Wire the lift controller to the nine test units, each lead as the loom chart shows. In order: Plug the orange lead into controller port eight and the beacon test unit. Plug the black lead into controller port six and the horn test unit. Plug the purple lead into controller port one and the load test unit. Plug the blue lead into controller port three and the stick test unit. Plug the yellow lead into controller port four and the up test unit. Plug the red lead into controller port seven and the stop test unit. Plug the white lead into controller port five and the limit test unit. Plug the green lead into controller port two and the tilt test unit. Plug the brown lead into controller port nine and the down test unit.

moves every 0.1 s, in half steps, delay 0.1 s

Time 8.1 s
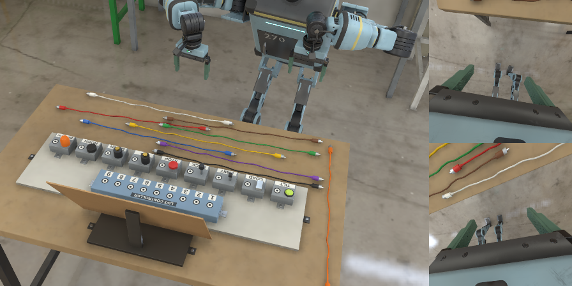C545 R496776613499600499407500538110e474734686 L602770608499600500408499538110e679728605

hold
R500494500e499506498 L500494500e498508494
R500480500e498510494 L500482500e492516488
R500464500498500501500e499504493 L500466500e488512486
R500450500e501496492 L498452501497500500500e485502489
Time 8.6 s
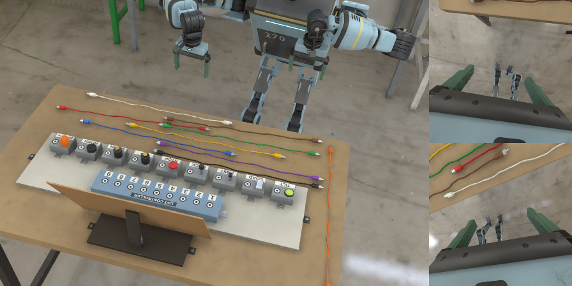C545 R496772613499600499407499538110e473735685 L602766608499600500408499538110e678730603

R500446500e504486492 L500448503e485492492
R500448500e505478493 L501448502e488484495
R500454500e506472498 L500454500e493480498
R500454500e506470498 L500454500e492476499
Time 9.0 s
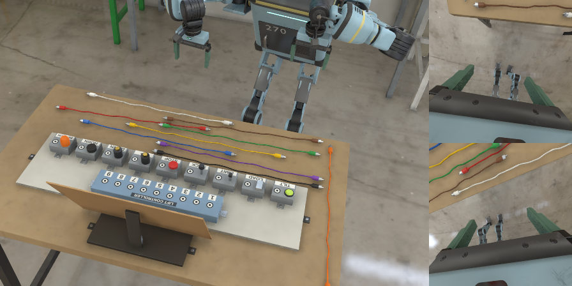C545 R496760613499600498407500538110e474731684 L602754608499600499408499538110e675727602

R500456500500500500500e509470498 L500456500e490476501
R500460500e509470498 L499460498e491480502
R500476500e507474499 L499474498e494486502
R499494498502500499500e506492498 L499490498502500499500e492502499
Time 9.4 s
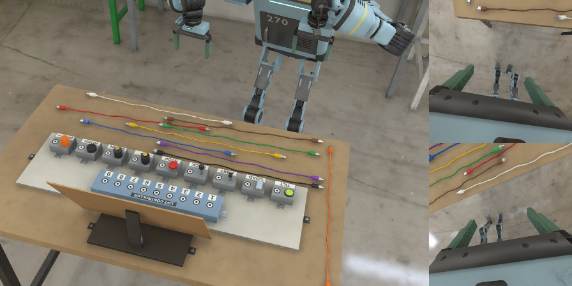C545 R496752613499600498407500538110e476724684 L602746608499600499408499538110e673723602

Re502506496 L500502500e490516498
Le495514497
hold
hold
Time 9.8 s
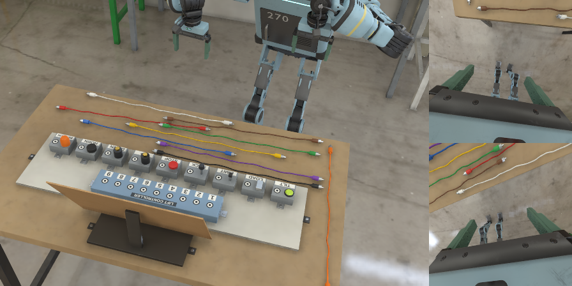C545 R496753613500600499407500538110e476725683 L602746608499600500408499538110e672725602

hold
R502500499
R504500499
R510502497497500497500
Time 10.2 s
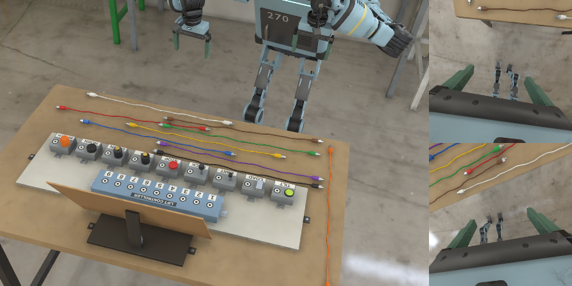C545 R496752613500600499407500538110e476725683 L602746608499600500408499538110e672725602

R516502494495498494500e498496501
R520502493495498491500e498492504
R526502491494498490500e498492504
R533502490493498485500e496494508
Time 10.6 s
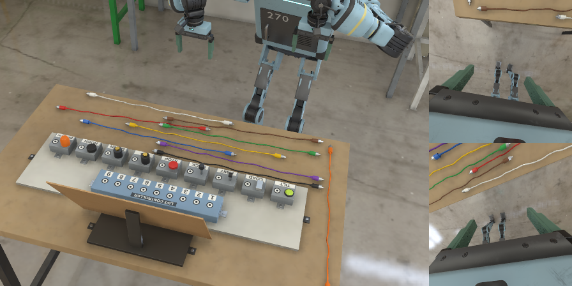C545 R501753611506600495407507536110e476724684 L602746608499600500408499538110e672724602

R539504490491498484500e495494510
R546500490490498482500e495494510
R552502490492500478500e497496505
R558500491491500474500e495490510
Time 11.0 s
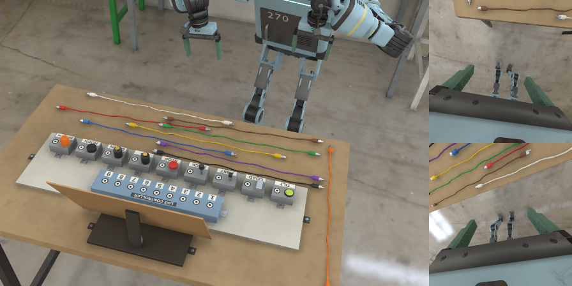C545 R511754609519598489409522534110e475723685 L602746608499600500408499538110e672725602

R562496492490502472500e493488514
R566496494491504468500e493494511
R571490495491506465500e493490514
R570492496495508463500e493490514
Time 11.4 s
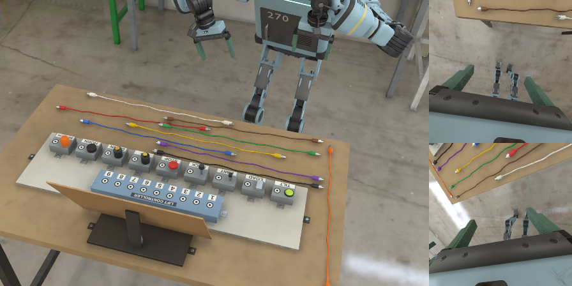C545 R525753608540590482417544535110e474721687 L602746608499600500408499538110e672725602

R570482496495512460500e493490514
R568482497498516457500e492494515
R566474497499518456500e493490514
R561472495502522453500e491488518
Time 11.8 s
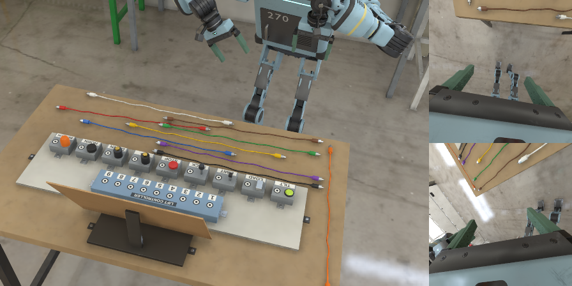C545 R540749607563573475438567541110e473719690 L602746608499600500408499538110e672725602

R554470493505526451500e491490518
R545470488508530451500e490492519
R533468483510534450500e493490519 Le503498500
R519468476513540450500e494488518
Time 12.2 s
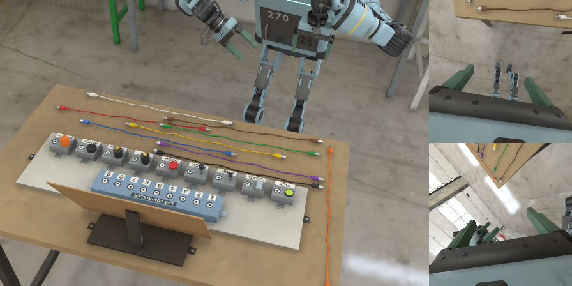C545 R550742604579549462476580555110e471716694 L602746608499600500408499538110e672724602

R504464468514544451500e493492519
R492456460514548451500e493496516
R478462453515552450500e496496511
R463462450515554450500e496492514
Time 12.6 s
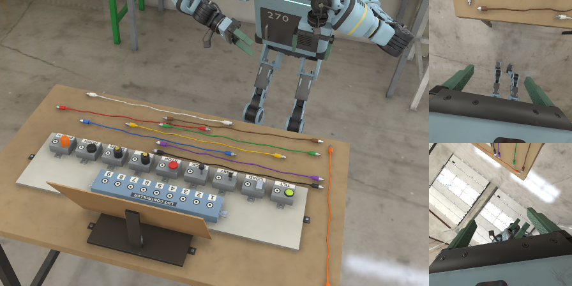C545 R548734596575525439527573563110e470715697 L602746608499600500408499538110e672724602

R451468452517554452500
R441478455518556453500
R431486462519556455500
R423500468521556456500
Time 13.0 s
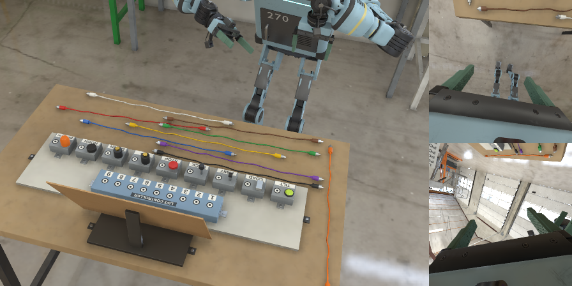C545 R536729586551513415572547551110e470713700 L602746608499600500408499538110e672724602

R417510476519558458500e496496511
R412520486520558459500e496500508
R411530497521558463500
R411536510521556466500
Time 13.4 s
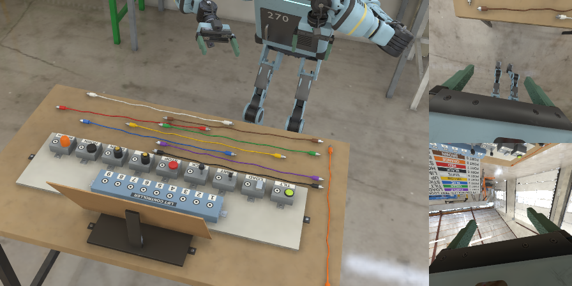C545 R518732583516516403597515518110e469712702 L602746608499600500408499538110e672724602

R415548520523556468500
R417548529521556472500
R422550538522554476500e501490507
R427550546522552479500e501490507
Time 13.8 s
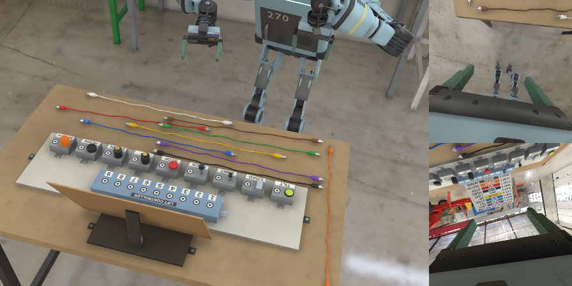C545 R500743589482531407597493478110e468712704 L602746608499600500408499538110e672724602

R433548554521550482500e501490507
R439546557518548484500e501492504
R447546561518544487500
R454540563519542489500
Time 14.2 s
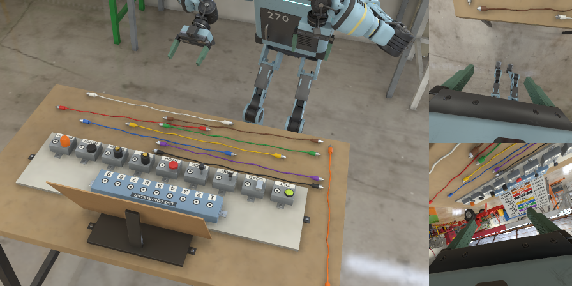C545 R486753601456547423582486445110e468711706 L602746608499600500408499538110e672724602

R459536563519540492500
R466530563517536496500
R471524559516532497500e501490504
R476520555513528497500
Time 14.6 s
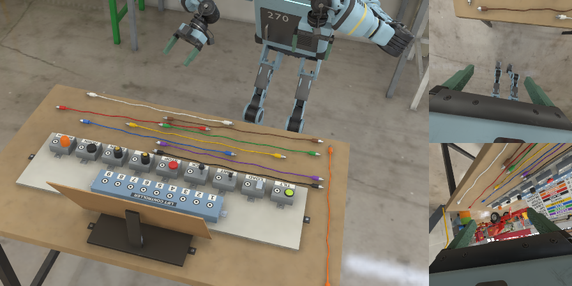C545 R478760615441558444564491423110e468710707 L602746608499600500408499538110e672724602

R480516551512526498500
R483514545512522498500
R487510537510518499500
R490508532508514501500
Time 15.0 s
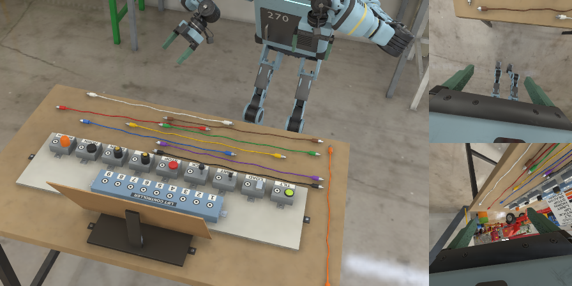C545 R475763625434563459550497413110e467710708 L602746608499600500408499538110e672724602

R494506524506512500500
R496502517506508500500
R498502510503504500500
hold
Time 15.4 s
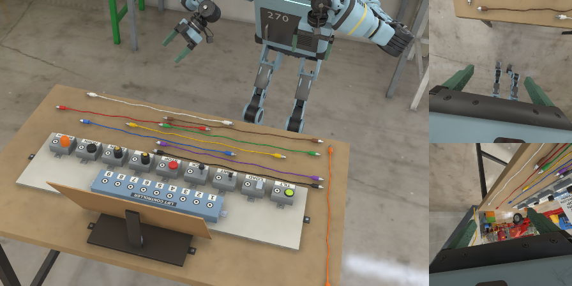C545 R474764628431564466544500410110e467710708 L602746608499600500408499538110e672724602

hold
hold
B502499503
B508497510
B516494521
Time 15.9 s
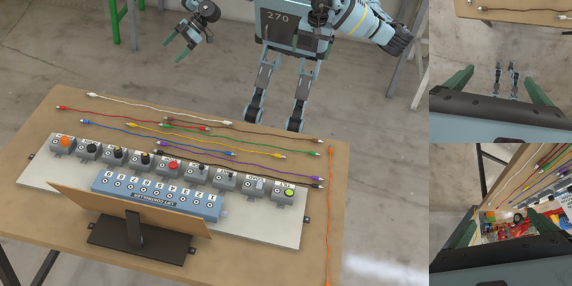C545 R474764627432564465545500411110e467710705 L603746608499600499407499537110e673724602

B524491531
B532489541
B539487550
B545485558
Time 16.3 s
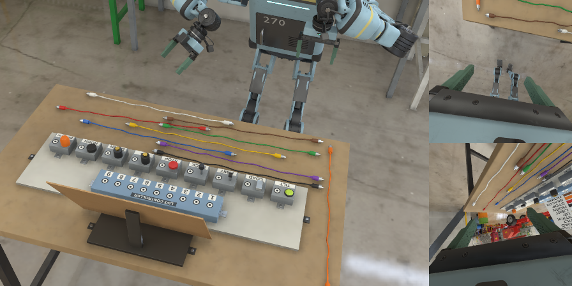C545 R478764596437564456557500418110e461710679 L608746595499600499403499524110e678724600

B550483565
B554482571
R500500497 B558481576
B560481578
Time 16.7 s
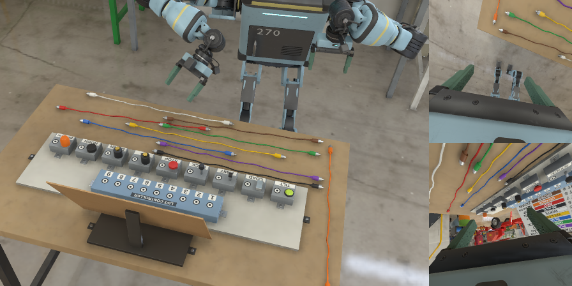C545 R490764557447564445572500430110e458710630 L617746581499600499400499505110e686724598

B562481580
B562481580
B562480580
B560481578
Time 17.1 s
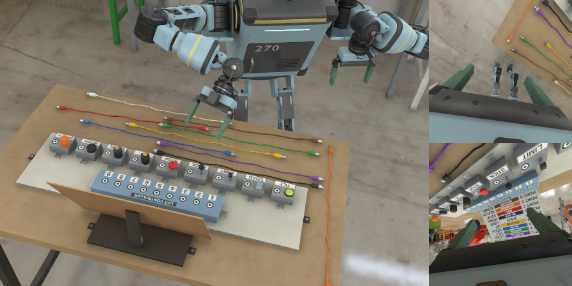C545 R515764511461564434586500449110e467710575 L634746565500600499402499481110e696724598

B556482573
B553483569
B548484562
R500498503500500500500 B542485555
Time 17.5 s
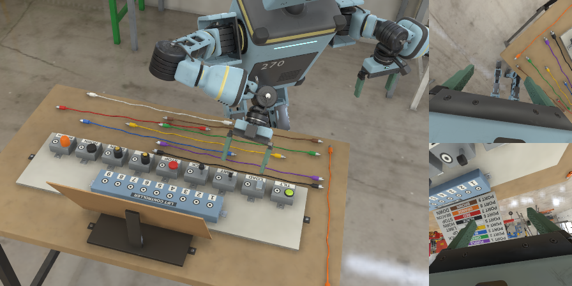C545 R546764478476564427595500468110e485710530 L651746554500600499408499461110e705724600

B535487546
B528490537
B521493528
B513495518
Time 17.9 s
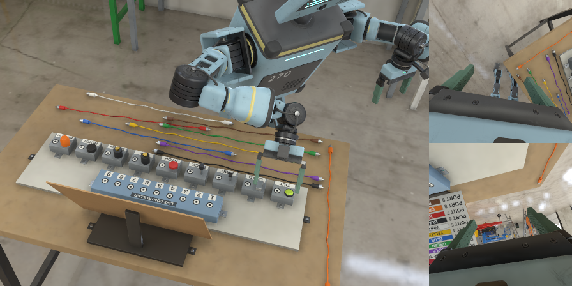C545 R566764462484564425598500479110e500710507 L661746550500600499413499451110e710724602

hold
hold
R498498504
hold
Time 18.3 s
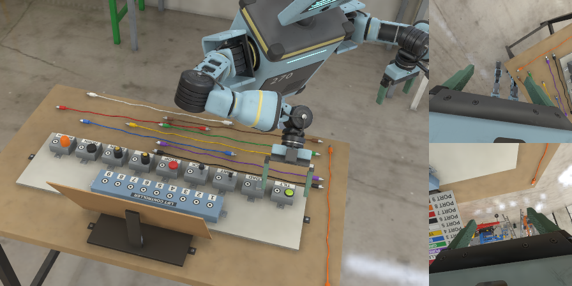C545 R568764461485564425598500481110e501710505 L662746551500600499413499450110e710724603

hold
hold
hold
hold
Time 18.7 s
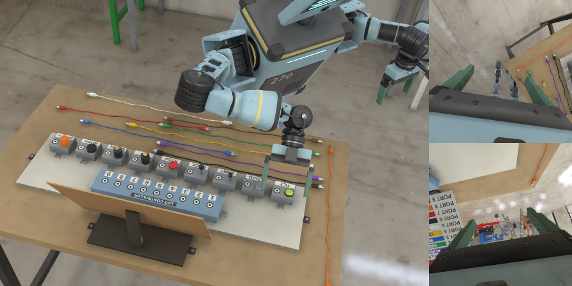C545 R568764461485564425598500481110e501710504 L662746550500600499414499450110e710724603

hold
hold
R515514474500500500460 L482522500507506502460e494490492
R531530450500500500460 L462546498517512504460e487486482
R544542428500500500460 L446564496527520504460e475480464
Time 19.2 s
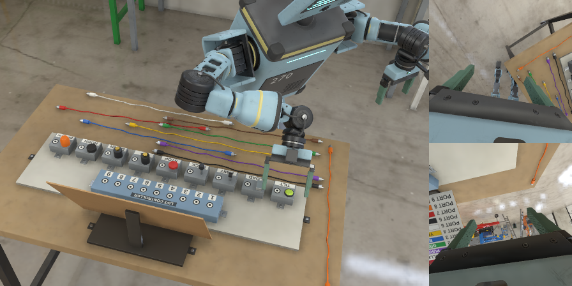C545 R570765457485564425598500481110e505711503 L660749551499600503412501452094e709722601

R551544415 L436572496534524506460e463476450
R554542409500498500500 L432572497538528507467e452476441
R556540411500498500460 L435570498541530508500e440478433
R554540415499498498460 L438566498541530508500e431490428
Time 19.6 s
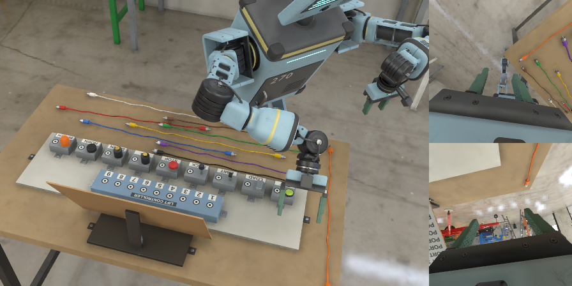C545 R581774440485565425598501481084e520716498 L646764550498596529405507471040e699718588

R551538418499498498463 L439564496541530508500e424506426
R547540423 L441566498541530508500e417516426
R544548428500498500500 L446568498541530508500e416536432
R544544431 L451566497541530508500e411546439
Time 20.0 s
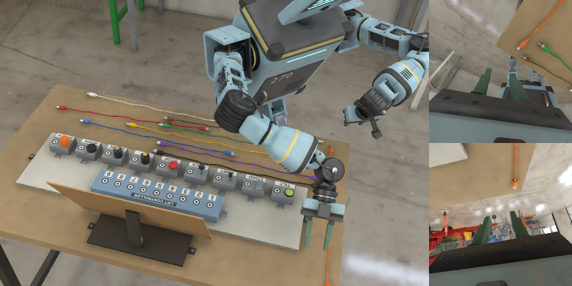C545 R592783422485565425598500481040e536725497 L633779549503582557400507496040e681721573

R539554441 L456574498538528507500e405552444
R528558458 L467570499528522505500
R516548473 L482558500518514503500
R508532488 L491538502510506502500
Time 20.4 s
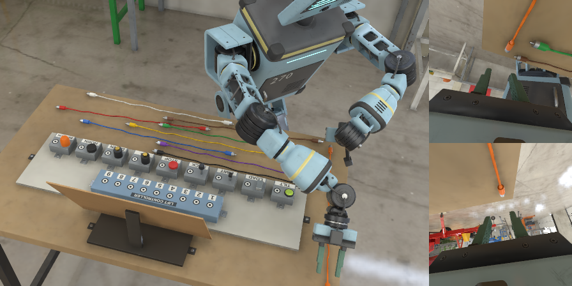C545 R599794411486565425598500481040e550736498 L625794549512566574401501515040e665733564

R505516496 L497516500503502500500
L500504500
hold
hold
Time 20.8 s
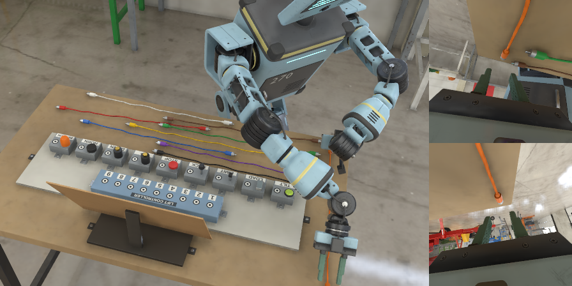C545 R600797410486564425598500482040e551738499 L624797549513564576401500517040e664735563

hold
R504518502500498500481 L500522503500502500481
R511534504 L500544506500504500500
R511540504 L498548504
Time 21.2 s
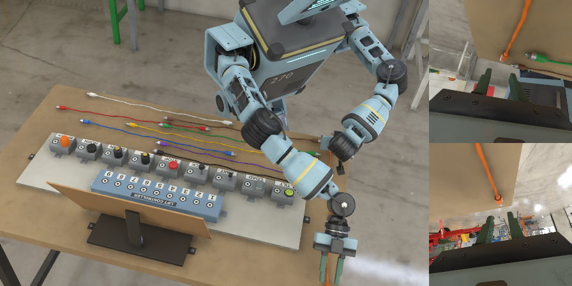C545 R600801411487564425598500483021e552741499 L624802550514564576402500518024e663738563

R507532502 L500536500e490516498
R501526502 L500528500
R500520500 L500520500
R500514500 L500514500
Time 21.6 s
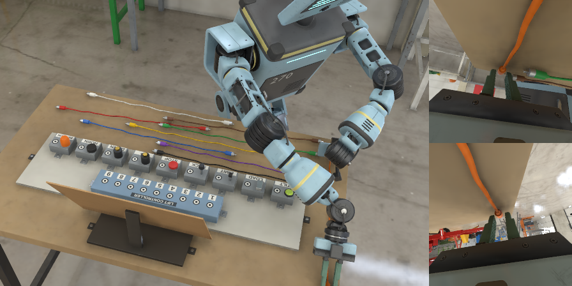C545 R601807411487564425598500482021e555745500 L624808550514564576402500519021e662742563

R502508499500500500479 L500510500498500501479
R500504500
hold
hold
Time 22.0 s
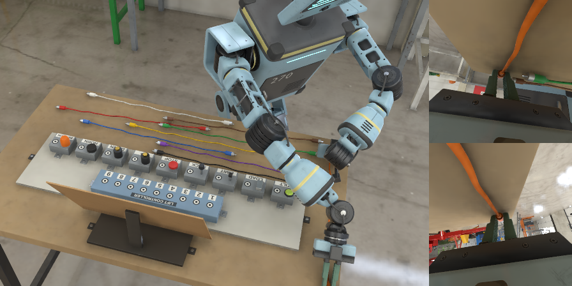C545 R601808411487564425598500483013e555745501 L624809550514565575402499519013e662742563

R500498500 L502496499
R497470503 L500468497
R492438509502502499500 L498434494497500500500
R478412527507508489500e442422481 L494412481488502502500e513436500
R464410547513518481500 L490406469481502506500e510426505
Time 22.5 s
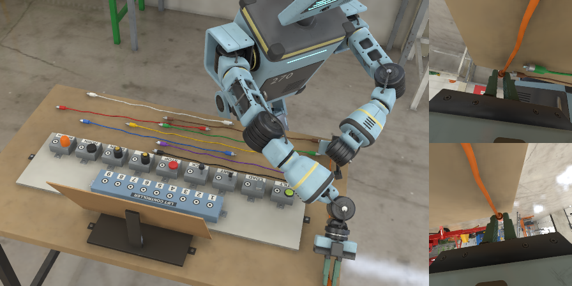C545 R600799412487565425598499481013e548736498 L624800549514566574402500519013e664734563

R449418564518526472500 L487416456472502508500e505428506
R441436576523530465500 L484432448465502509500
R435452584524532464500 L483450443464504510500
R432460589524532464500 L482460439462504511500
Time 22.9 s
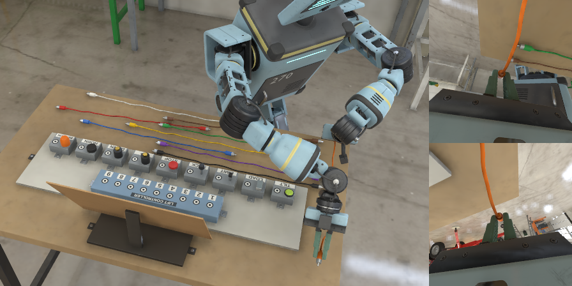C545 R589783427490577437591481463013e525723497 L621783539511581557402499521013e665721565

R429468592526532465500e386480518 L484470438462504511500
R427474593526534465500e386490526 L484474435462504511500
R427478593524534464500e382502534 L481478435461502510500
R426478595524532464500e382510543 L481478435462502508500
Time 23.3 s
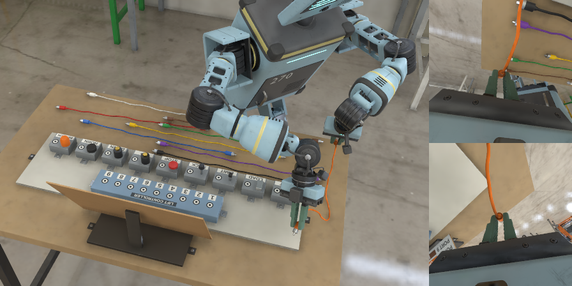C545 R574777446499588452572468439013e500721502 L617777525505594532403497524013e665715566

R427478596524530466500e388514553 L483478436465504509500
R428478595523528468500e391520563 L481478435467504510500
R430476591521526472500 L482476439469502510500
R433472585518522474500 L485472442472502508500
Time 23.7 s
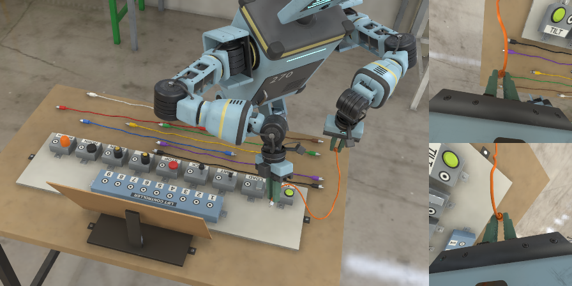C545 R558772466513593466549464420013e476725515 L613772512499600508404497527013e664713566

R446470569513516481500 L487468451480502504500
R460476552511512488500 L490476467487502503500
R479488528 L494486481
R494496508503502497500
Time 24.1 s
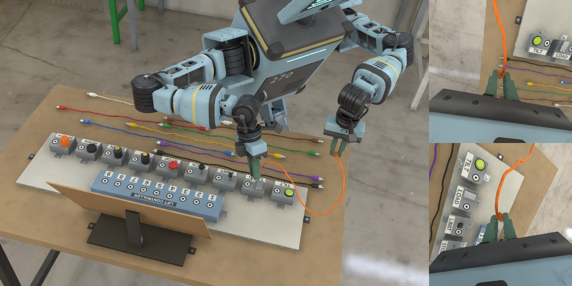C545 R547767480521594472535466413014e465729525 L610766503495600494404497529013e661711566

hold
R500500500
hold
R500500500
